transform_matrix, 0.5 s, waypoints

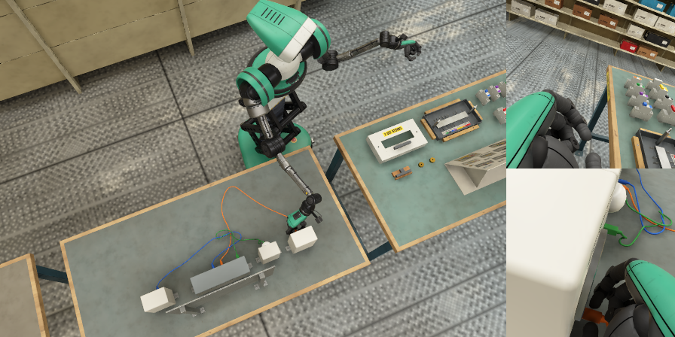R 608 -493 31, 37 -19 -91, -45 -89 1, 7, tips 15 32 105, 18 63 108, 6 44 66, -10 43 58, -22 41 53. L 442 591 254, 82 1 -57, 0 -100 -2, 6, tips 18 -32 106, 18 -62 108, 6 -43 74, -10 -40 66, -22 -39 60. Base. Camera 755 -925 1948, -27 25 -93, 71 71 -1
right matrix: 0.813 -0.448 0.371 0.608 -0.405 -0.894 -0.192 -0.493 0.418 0.006 -0.909 0.031; gripper: 0.007; thumb: 0.015 0.032 0.105; index: 0.018 0.063 0.108; middle: 0.006 0.044 0.066; ring: -0.010 0.043 0.058; little: -0.022 0.041 0.053
left matrix: 0.575 -0.003 0.818 0.442 -0.016 -1.000 0.007 0.591 0.818 -0.017 -0.575 0.254; gripper: 0.006; thumb: 0.018 -0.032 0.106; index: 0.018 -0.062 0.108; middle: 0.006 -0.043 0.074; ring: -0.010 -0.040 0.066; little: -0.022 -0.039 0.060
base: 0.000 0.000 0.000

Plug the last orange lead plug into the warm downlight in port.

right matrix: 0.813 -0.449 0.371 0.566 -0.406 -0.894 -0.192 -0.476 0.417 0.006 -0.909 0.064; thumb: 0.017 0.031 0.106; middle: 0.006 0.044 0.073; ring: -0.010 0.039 0.064; little: -0.021 0.039 0.058
left matrix: 0.575 -0.003 0.818 0.442 -0.016 -1.000 0.007 0.591 0.818 -0.017 -0.575 0.255; thumb: 0.018 -0.031 0.106; index: 0.018 -0.063 0.107; middle: 0.007 -0.044 0.074; little: -0.021 -0.039 0.059
